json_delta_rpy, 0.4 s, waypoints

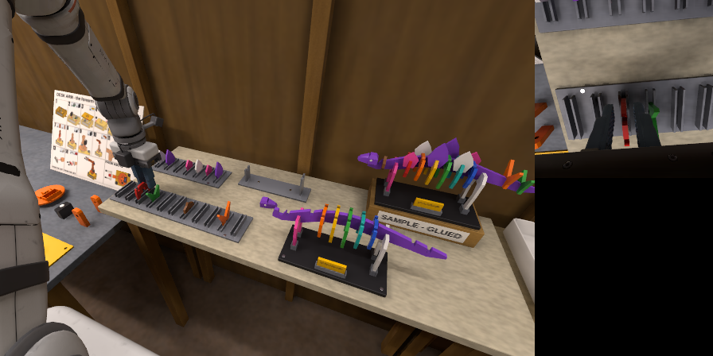R 490 327 41, -1 0 -100, 0 -100 0, 22. Base. Camera 109 -178 471, 74 29 -61, 37 -93 1

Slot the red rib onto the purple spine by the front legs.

{"arm": {"position": {"x": 0.0, "y": -0.3, "z": 0.4}, "rotation": {"roll": 0.2, "pitch": -0.2, "yaw": 0.0}, "grip": 0.00}, "base": {"forward": 0.1, "left": 0.0, "turn_left": 0.0}}
